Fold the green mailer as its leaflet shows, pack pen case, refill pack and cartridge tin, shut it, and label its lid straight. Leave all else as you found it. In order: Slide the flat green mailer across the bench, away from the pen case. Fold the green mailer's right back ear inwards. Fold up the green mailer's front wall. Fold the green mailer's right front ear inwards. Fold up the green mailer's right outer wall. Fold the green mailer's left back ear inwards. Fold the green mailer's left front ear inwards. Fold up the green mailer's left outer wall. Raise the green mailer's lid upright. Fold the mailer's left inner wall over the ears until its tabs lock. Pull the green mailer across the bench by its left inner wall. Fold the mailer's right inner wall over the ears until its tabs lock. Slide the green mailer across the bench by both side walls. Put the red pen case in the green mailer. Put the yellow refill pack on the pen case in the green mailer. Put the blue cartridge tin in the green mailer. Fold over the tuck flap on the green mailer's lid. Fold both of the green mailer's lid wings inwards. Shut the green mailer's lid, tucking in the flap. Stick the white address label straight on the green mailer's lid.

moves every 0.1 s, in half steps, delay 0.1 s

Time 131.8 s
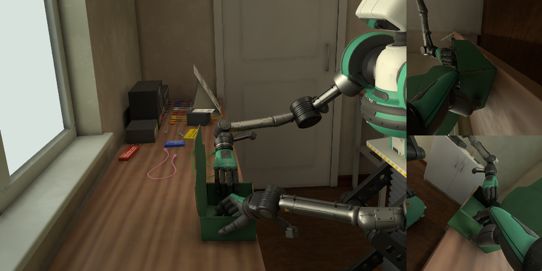C517 R517641553500598483503483402019t515539625i525572626m504574626r487570622l468570613e590593612 L505642496427567513482500402003t515466624i520447626m504447625r487448621l472448609e603595421

Rt500505499i498486496l502495499
hold
hold
R502502506490500500500t500503499i495500500m500495500r500493499l503490497
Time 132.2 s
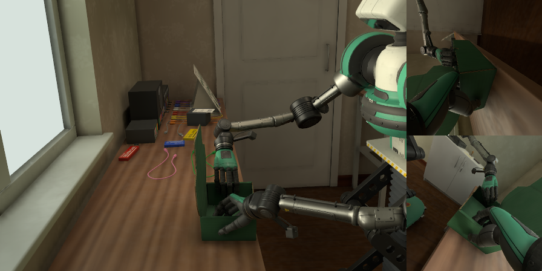C517 R517641553500598483503483402018t515538625i526570625m504571625r487568622l470563612e590593612 L506642496427567513482500402003t515466624i520447626m504447625r487448621l472448609e603595421

R500502510482502500500
R500502512478502500500m500498500r501499499
R498502514478502498500t502520493i499491498m500498499r501498499l503505498e508504502 Lt503472488m500506497r501505498l500501500
R498502516478504498500t504535483i500483495m500494497r501496499e508504502
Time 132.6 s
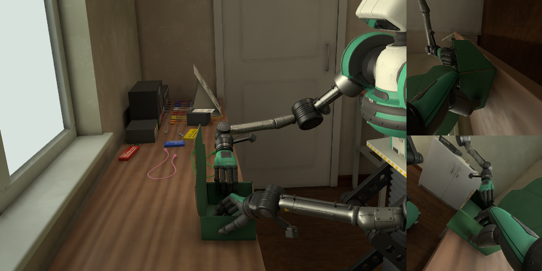C517 R517642553501595470503470405017t515537625i521571626m504569626r487567622l469563611e592594611 L505642496427567513482500402003t515465624i520447626m504447626r487448621l472448609e603595421

R498502514480506500500t506544474i500476492m500488495r501493498l502501498e510506500
R500500510486504500500t505540476i499474491m500486494r501490497l501496499
R498498506496504500500t505538477l500493499
R498498504508502502500
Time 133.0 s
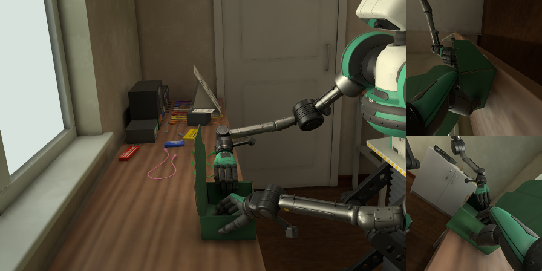C517 R517642555501592460502460408013t515543624i521572626m504571626r487569623l471569610e592595611 L506642496427567513482500402003t515465624i520447626m503447625r487447621l472448609e603595421

R498498502518502502500i499475492m501487495
R500500502522504500500t505537478l501496499
R500500502522504500500
R500502502522502498500
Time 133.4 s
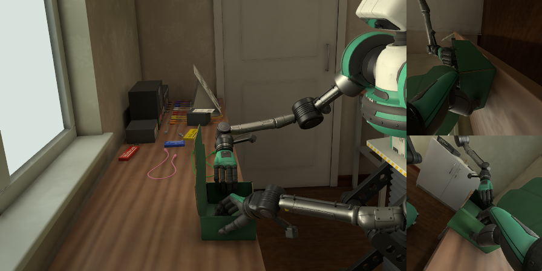C517 R517642554500596472501472404010t515543624i521569625m504568624r488567622l471566609e592594612 L506642496427567513482500402003t515465624i520447626m503447625r487447621l472448609e603595421

R500504502522502498500i500478493l499498500
R500504502516502500500
hold
hold
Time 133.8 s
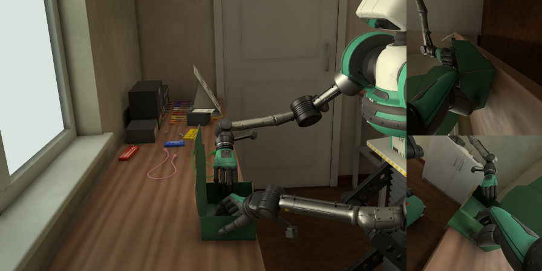C517 R516641554500599483501483401010t515543624i523568625m504567624r488566622l470565609e591592613 L506642496427567513482500402003t515465624i520447626m503447625r487447621l472448609e603595421

R500506508490500498500
R500506510480500498500
R500506512476502500500 Lt503473489i499521490r501506497l500502499
R500504512476502500500
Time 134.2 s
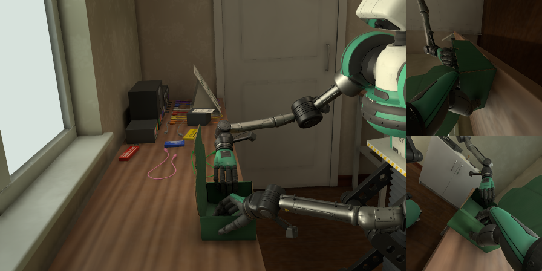C517 R516642555500596473501473404009t515544624i523568625m504567624r488566622l470566609e591593613 L506643496427567513482500402003t515465624i520447626m503447625r487447621l472448609e603595421

R500502510474500500500
R498500508476500500500i498481493r500493498l500496500
R498498508484502500500
R498496506494504500500
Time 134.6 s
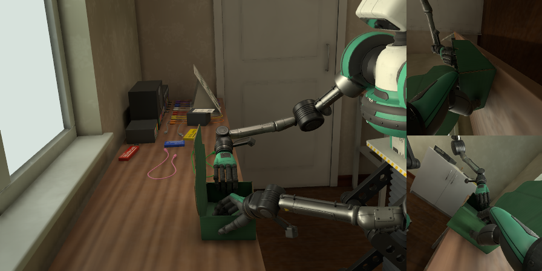C517 R517642555501591458502458409004t515546623i523567625m504565624r487565622l469569610e593595611 L505642496427567513482500402003t515465624i520447626m503447625r487448621l471448609e603595421

R500496502510502500500
R500496498524502500500t504533480l502494499 Ll502502500
R498498496532504500500
R498498496532504500500
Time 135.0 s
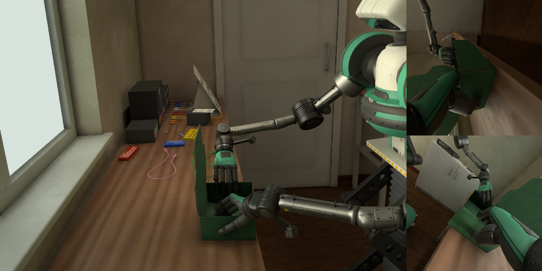C517 R517642555500596471502471404004t516547623i523567625m504566624r487565622l470566610e592594612 L505643496427567513482500402004t515466624i520447626m503447625r487448621l472449609e603595421

R500500498520502500500
hold
Rr500493497l500499500
hold
R500502502502502498500
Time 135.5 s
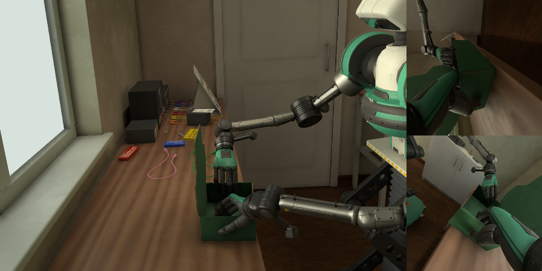C517 R516642555500598482501482402003t515547623i523566624m504565624r487564621l470565609e591592613 L505643496427567513482500402004t515466624i520447626m503447625r487448621l472449609e603595421

R500502500514502498500
R500502498524500500500
R500502498530500500500
R500504498530502500500t503532481i498480493m500491497l503501500
